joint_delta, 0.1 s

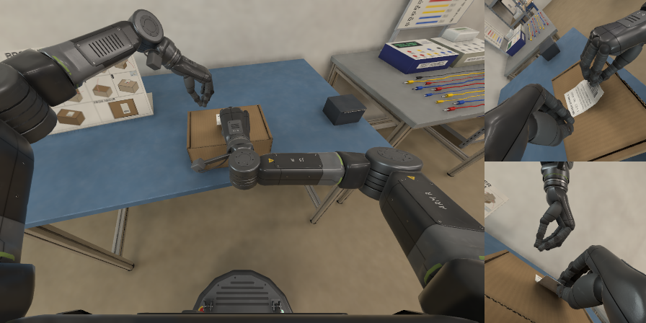R joints 68 18 -90 109 -20 -81 87, 538 46 1020, 76 11 -64, 63 13 77, 0, tips 15 40 124, 20 50 125, 4 51 124, -13 48 121, -28 49 110. L joints 100 27 -97 56 127 -68 -53, 603 128 1049, -1 0 -100, -25 97 0, 0, tips 14 -41 124, 21 -51 126, 4 -50 125, -12 -51 122, -27 -53 109. Torso joints 315. Base. Head 0 50. Camera 83 1 1400, 62 0 -78, 0 -100 0

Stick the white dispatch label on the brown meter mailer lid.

R493499479494473498520500t500510497i500492496m500495497r500500500l500500500 L483452503462492518503500t500498499i500503499m500500500r500500500l500499500 B500500500
